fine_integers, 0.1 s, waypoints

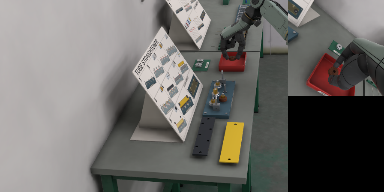R 562 -311 905, 0 1 -100, 98 17 0, 13, tips 19 34 149, 20 78 150, 9 54 76, -14 52 68. Base. Camera 35 1573 1749, 41 -79 -46, -91 -41 -11
56169,-31060,90451,-20137,-23989,-79,1321,1934,3382,14870,2040,7798,15020,864,5428,7590,-1415,5180,6791,0,0,0

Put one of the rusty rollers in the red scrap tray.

56239,-31279,90444,-20208,-24027,-7,0,1957,4331,14670,2157,6927,14771,863,5352,7629,-1419,5188,6793,17,-1,0
